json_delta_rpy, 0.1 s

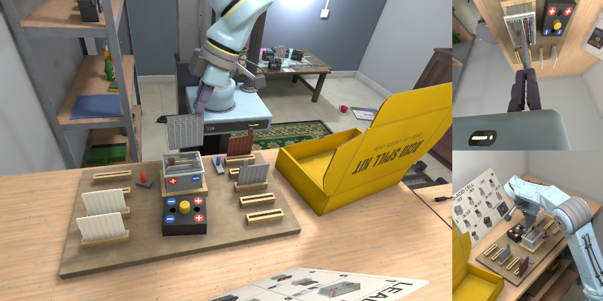R 558 -163 255, 3 -34 -94, 100 10 0, 4. Camera 1003 -245 513, -74 24 -63, 25 97 8

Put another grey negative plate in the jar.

{"arm": {"position": {"x": -1.9, "y": -1.6, "z": -6.8}, "rotation": {"roll": -0.1, "pitch": 0.1, "yaw": -0.9}, "grip": 0.00}}
